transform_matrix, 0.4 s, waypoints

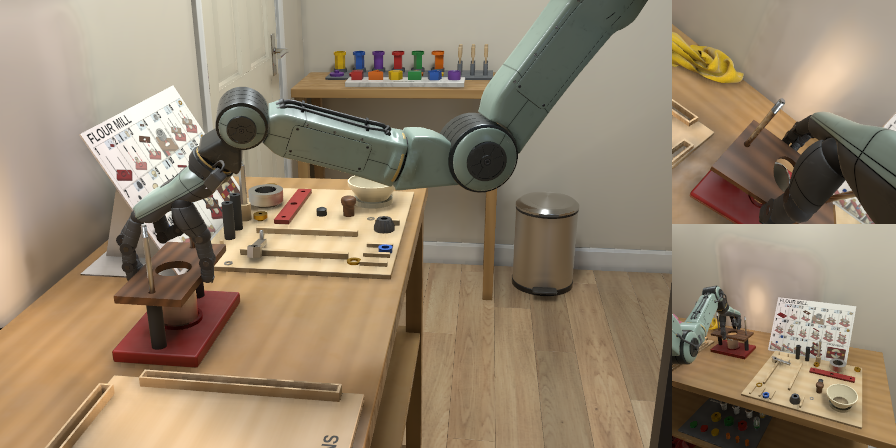R 464 581 108, 1 -1 -100, 77 64 1, 94, tips 19 0 148, 31 113 150, 8 114 150, -13 52 67. Base. Camera -524 1048 582, 73 -58 -36, -63 -77 -3
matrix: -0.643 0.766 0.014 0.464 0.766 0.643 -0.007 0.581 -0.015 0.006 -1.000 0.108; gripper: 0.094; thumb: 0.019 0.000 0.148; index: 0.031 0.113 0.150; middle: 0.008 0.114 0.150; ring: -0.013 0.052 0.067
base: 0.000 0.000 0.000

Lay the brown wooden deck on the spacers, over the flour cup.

matrix: -0.642 0.767 0.010 0.464 0.767 0.642 -0.012 0.581 -0.016 0.000 -1.000 0.107; gripper: 0.100; thumb: 0.019 -0.003 0.149; index: 0.031 0.117 0.150; middle: 0.008 0.117 0.150
